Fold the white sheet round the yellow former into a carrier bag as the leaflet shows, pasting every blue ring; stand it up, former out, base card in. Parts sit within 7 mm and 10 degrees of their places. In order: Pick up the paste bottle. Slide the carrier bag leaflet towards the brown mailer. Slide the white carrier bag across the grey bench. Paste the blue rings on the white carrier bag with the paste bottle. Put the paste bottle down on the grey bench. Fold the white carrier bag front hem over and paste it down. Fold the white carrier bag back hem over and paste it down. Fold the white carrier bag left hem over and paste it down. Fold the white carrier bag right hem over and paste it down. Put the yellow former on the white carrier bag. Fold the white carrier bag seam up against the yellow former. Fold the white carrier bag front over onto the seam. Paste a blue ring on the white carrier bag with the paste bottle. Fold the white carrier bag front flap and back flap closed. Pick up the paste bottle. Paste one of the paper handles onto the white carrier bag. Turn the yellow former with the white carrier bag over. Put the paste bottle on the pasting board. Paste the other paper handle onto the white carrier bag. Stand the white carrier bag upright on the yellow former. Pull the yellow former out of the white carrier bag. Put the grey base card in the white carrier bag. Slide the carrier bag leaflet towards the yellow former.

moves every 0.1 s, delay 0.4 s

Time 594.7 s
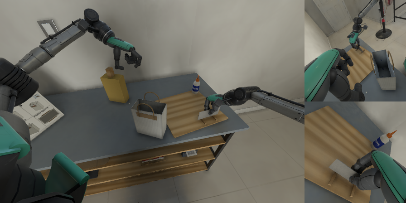C541 R569619360499600500468500595000t515541625i524554625m507553626r490541560l479539555e591551257 L472556369509597476401510504030t516484607i516423608m506456574r490460566l478461560e405533314 E530534

R500497500
R500493500r499501499l500501499
R500489500
R500486500
R500481500
R500478499
R501484499
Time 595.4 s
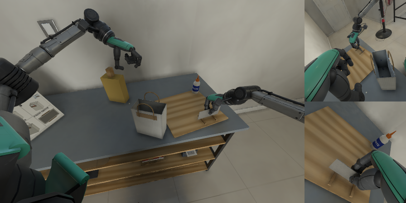C541 R569617360499600500468500595000t515541625i524554625m507553626r490542557l478541552e591550257 L472556369509597476401510504030t516484607i516423608m506456574r490460566l478461560e405533314 E530534

R500493500
hold
hold
hold
hold
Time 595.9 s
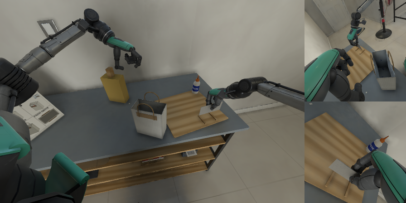C541 R569609360499600500468499595000t515541625i524554625m507553626r490542557l478541552e593546256 L472556369509597476401510504030t516484607i516423608m506456574r490460566l478461560e405533314 E530534

Lt501502503i500497505m500500504
Lt502509512i501488514m499495523
Lt500518516i504479516m498472544
Lt497524511i505479509m498449542
Lt499517504i506490503m500450524
Lt500510500i504495500m503465506
Ri499496499m499494497r500501499l500501499 Lt500504499i503498499m502484500
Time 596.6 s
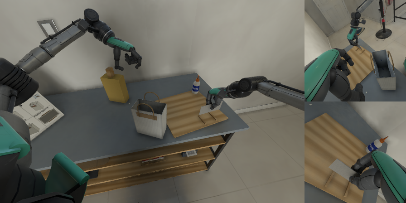C541 R569609360499600500468500595000t515541625i524554625m507553626r490542557l478541552e593546256 L472556369509597476401510504050t518494619i517408623m505450601r490460566l478461560e405533314 E530534

hold
Lt499500500
R500498500 L502500499500499500500t499494502i500501500m500504500
R501491500500504506500 L513500497498493500500t500488502i500506500m500509501
R501482499500508513500 L525500495496486500500t500487501i500508499m500513500
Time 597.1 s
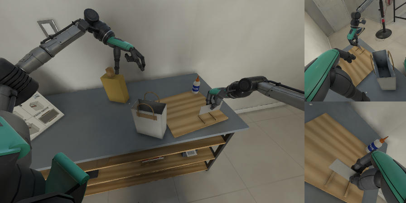C541 R569609360499600500468500595000t515541625i524554626m507553625r490543556l478542551e593546256 L472556369509597476401510504096t516513623i523398625m506395625r490460566l478461560e405533314 E530534

R501479497500511516500e512496490 L532500493495482500500t500489500m500512500
R498480496501511516500e513496489 L533500492495481500500t500491499i500508499m500512500
R494482494501511516500e513498487 L533500492495482500500t500490500i500511500m500512500
R491484493501510516500e513500486 L532500492495482499500t500488500i500513500m500512500
R489484492501510516500 L532500492496482499500t500489500i500512500m500512500
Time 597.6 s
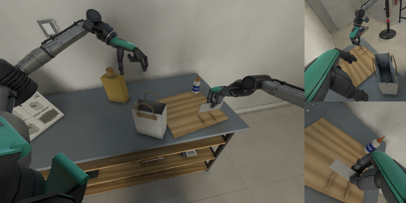C541 R568604359485599501478495597000t515541625i524554626m507553625r490543556l478542551e596545253 L480556367513595473401510486075t515498625i523408625m506408625r490460566l478461560e404534313 E530534

R488486491500510516500 L532501493496481500500t500490500i500512500m500512500
R488485491500511516500 L533500493495482500500t500491500i500506500m500505500
R488486491501511516500 L533500492495482499500t500497500i500505500m500505500
R488485491501510516500 L532501492495482499500t500496500i500503500
R488485491501510517500 L532500492495481500500t500498499
